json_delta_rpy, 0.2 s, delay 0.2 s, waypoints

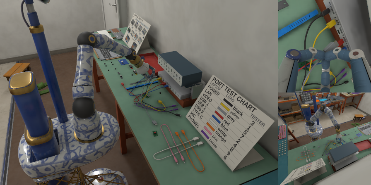R 554 314 909, 57 1 -82, 43 -85 29, 0, tips 0 -7 133, 6 4 131, -7 7 134. Base. Camera 26 -916 1722, 27 77 -57, 94 -35 -3

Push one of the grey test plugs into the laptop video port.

{"arm": {"position": {"x": 0.5, "y": 0.0, "z": 0.2}, "rotation": {"roll": 0.3, "pitch": -0.1, "yaw": 0.0}, "grip": 0.06, "thumb": {"thumb_x": 0.0, "thumb_y": 15.0, "thumb_z": -12.0}, "index": {"index_x": -15.0, "index_y": -9.0, "index_z": -13.0}, "middle": {"middle_x": 19.0, "middle_y": -14.0, "middle_z": -19.0}}, "base": {"forward": 0.0, "left": 0.3, "turn_left": 0.0}}
